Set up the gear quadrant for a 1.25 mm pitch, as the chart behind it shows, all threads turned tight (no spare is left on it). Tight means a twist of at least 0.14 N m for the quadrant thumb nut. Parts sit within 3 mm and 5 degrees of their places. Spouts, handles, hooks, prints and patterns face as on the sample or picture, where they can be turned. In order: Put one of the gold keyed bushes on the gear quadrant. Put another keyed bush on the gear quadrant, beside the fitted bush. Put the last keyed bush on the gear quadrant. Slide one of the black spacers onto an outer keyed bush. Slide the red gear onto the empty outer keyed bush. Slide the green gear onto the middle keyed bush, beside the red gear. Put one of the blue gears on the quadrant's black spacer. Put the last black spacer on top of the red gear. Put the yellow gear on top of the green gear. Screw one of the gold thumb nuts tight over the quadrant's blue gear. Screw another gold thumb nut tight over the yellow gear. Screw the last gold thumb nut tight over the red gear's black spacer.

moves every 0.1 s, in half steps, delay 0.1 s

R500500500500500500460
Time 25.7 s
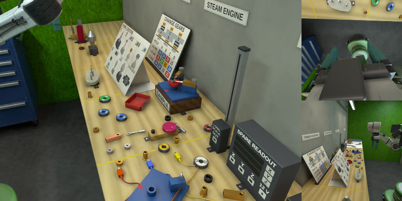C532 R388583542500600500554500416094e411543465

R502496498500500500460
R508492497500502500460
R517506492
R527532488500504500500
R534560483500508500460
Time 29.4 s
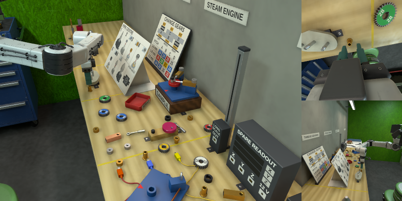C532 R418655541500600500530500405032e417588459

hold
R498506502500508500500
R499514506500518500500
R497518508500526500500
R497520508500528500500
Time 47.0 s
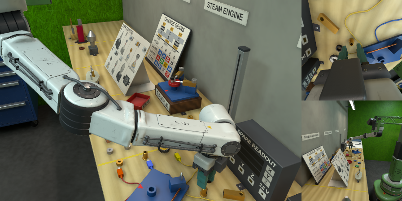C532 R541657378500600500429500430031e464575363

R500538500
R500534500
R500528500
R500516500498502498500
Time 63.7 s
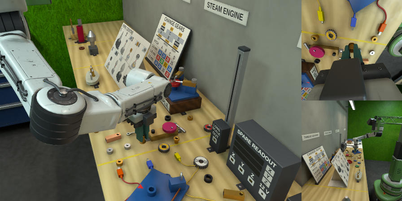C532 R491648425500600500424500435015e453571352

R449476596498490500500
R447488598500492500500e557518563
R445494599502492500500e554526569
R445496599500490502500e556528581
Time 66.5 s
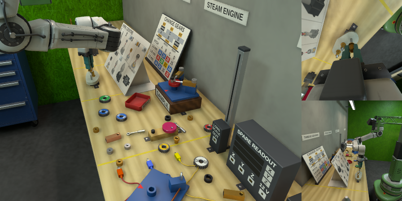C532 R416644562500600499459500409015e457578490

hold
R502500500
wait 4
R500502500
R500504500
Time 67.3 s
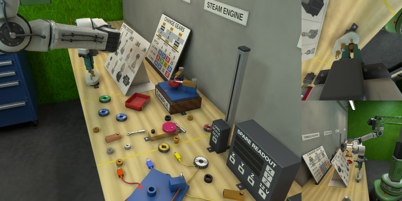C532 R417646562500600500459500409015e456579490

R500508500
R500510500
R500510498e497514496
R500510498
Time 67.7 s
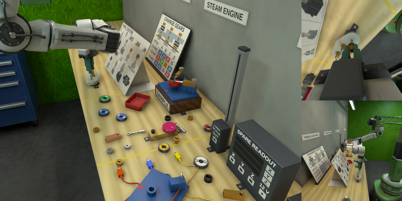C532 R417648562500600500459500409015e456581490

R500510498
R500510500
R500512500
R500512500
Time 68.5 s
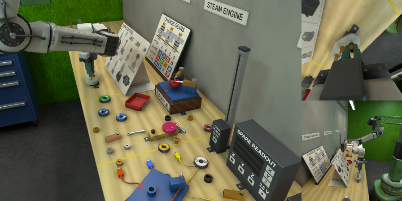C532 R417653562500600500459500409015e455583490

R500512500
R500512500
R500510500
R500510500
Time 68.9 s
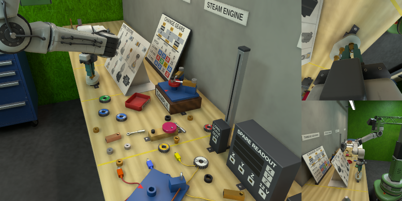C532 R417655562500600500459500409015e454585490

R500510500
R500510500
R500508500
hold
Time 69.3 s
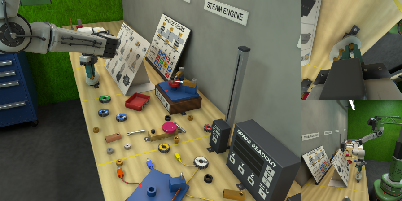C532 R417657562500600500459500409015e454585490

hold
R500498500500500500510
R500500500500500500508
hold
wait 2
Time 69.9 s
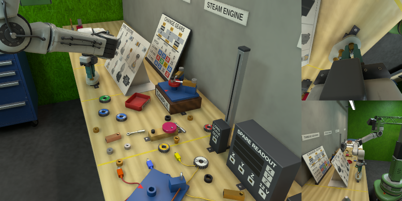C532 R417658562500600500459500409022e454586490

hold
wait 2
R500482500
R500464498500500500520
R503446495
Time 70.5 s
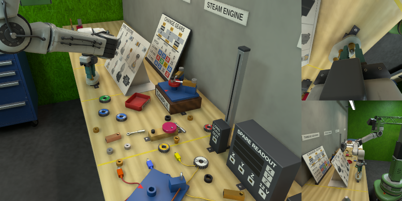C532 R417657562500600500459500409023e454585490

R509440489500504500500
R527448466500512500500
R546464439500518500500
R560482421500520500500
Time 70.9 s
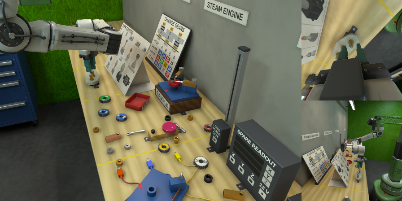C532 R419645559500600500456500410035e460580487

R565492414500520500500e562514412
R566500412498522500500e556518407
R566502412498522500500e549516404
R566504412500522500500
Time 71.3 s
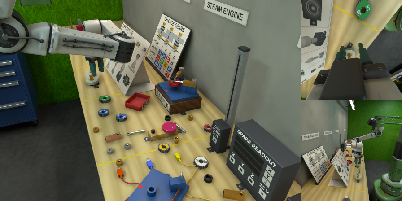C532 R433643542500600500442500418043e473582469

R568502412500522500500
R568502412498522500500
R567502414498522500500
R566504412498522500500e518508397
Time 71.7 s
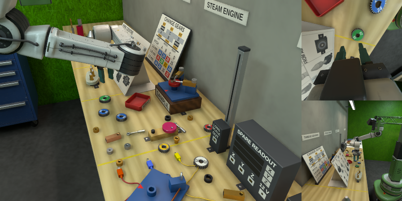C532 R449644521500600501429500430043e483584442

R566502412498522500500
R566502412500522500500
R567502414500522500500
R567502414498520500500
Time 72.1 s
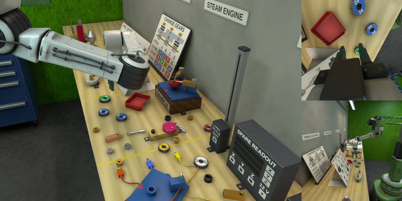C532 R463644502500600501418500443043e485584419

R567502414498520500500e488498403
R566502412500522500500
R566502412500522500500
R567502414500522500500
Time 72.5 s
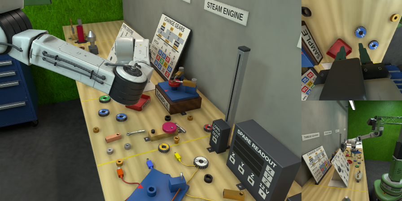C532 R477645483500600500410500456043e481583398

R567502414500522500500
R566502412498522500500e469496426
R568502412498522498500
R567502414500522498500
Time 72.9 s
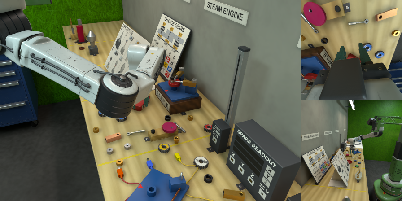C532 R490645467500600500405500470043e477582386

R567502414500522500500
R566502412500522500500
R566502412500522500500
R567502414500522500500e475498465
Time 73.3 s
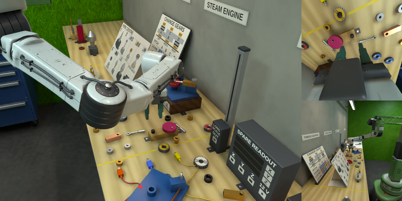C532 R506646446500600500401500488043e469579371

R567502414500522500500
R567502414500522500500
R566502412498522498500
R566502412498522498500
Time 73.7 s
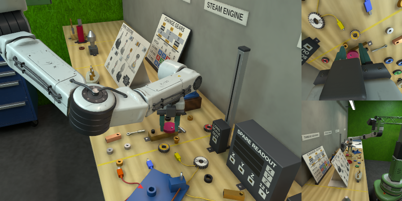C532 R520647428499600501400499504043e466578366

R566502412500522498500
R567502414500522500500
R567506414500520500500
R567512416500520498500
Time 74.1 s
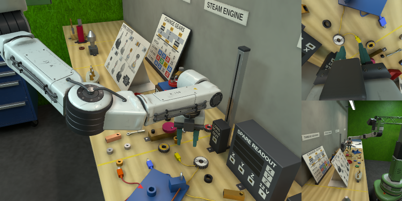C532 R535647409499600500402499520043e466576366

R561522419500522498500
R548536437500520500500
R533546459500514500500
R517540479498508498500
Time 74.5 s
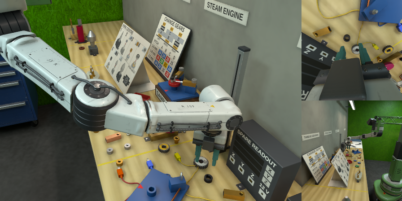C532 R545652395499600501406499533043e469577369

R507524493498504498500
R502512500
hold
hold
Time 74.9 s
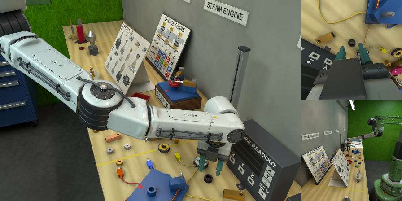C532 R548658392500600500407500537043e470579373

R498498500
hold
R500500500
R500512502
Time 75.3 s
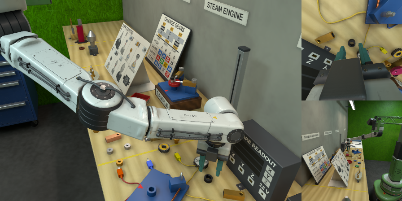C532 R548658392500600500407500537043e470579373

R500524502
R498534500
R500536500
R500534500
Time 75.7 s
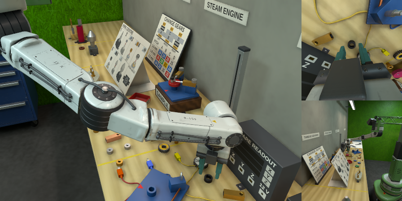C532 R548663392500600500407500537043e470581374

R498528500
R500516500
hold
hold
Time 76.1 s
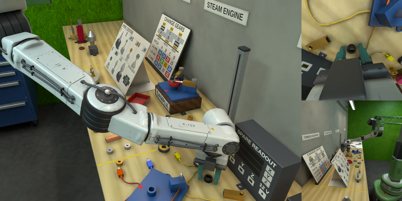C532 R548669392500600500407500537043e471584377

R498498500500500500474
hold
hold
hold
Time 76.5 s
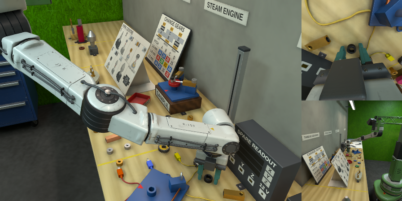C532 R548669392500600500407500537043e471584377

R500500500
hold
hold
hold
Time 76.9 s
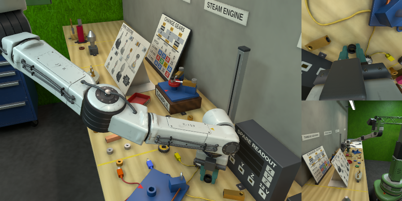C532 R548669392500600500407500537027e471584377

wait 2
R500484500
R500464500
R495438505500496500500e488478471
R488422516500490500500
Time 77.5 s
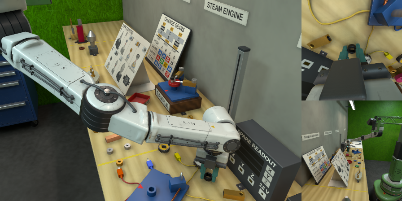C532 R548665392500600500407500537027e471583375

R471420538500486500500
R454432559500484500500
R440456575500482502500
R435474584500482502500
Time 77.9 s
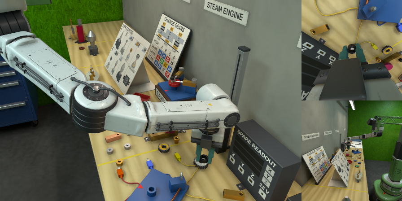C532 R542650400501600500404501528027e467577367

R432488588502484502500
R432494590502484502500
R432498590500482502500e501514508
R432498590500482500500
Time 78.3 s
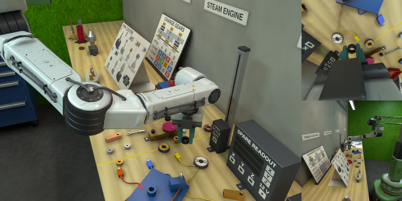C532 R528646418500600500401500516027e465576365

R432498588500484500500
R432496588500484500500
R432496588500484502500
R432496588500482502500e521514535
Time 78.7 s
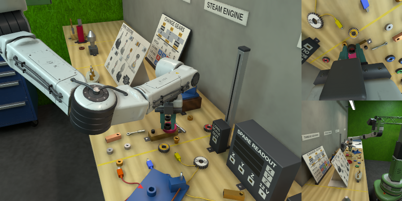C532 R512645439501600500400501502027e469579370

R432496588500482500500
R432496588500484500500
R432496588500484500500
R434496588502482502500
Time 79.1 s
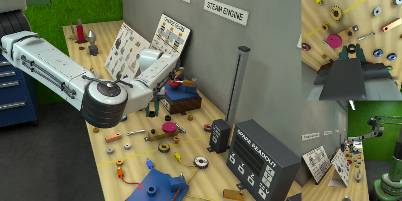C532 R499645455501600499400500491027e473580377

R434496588502482502500e528514567
R434496588500484500500e527516575
R432496588500484500500
R432496588500482500500
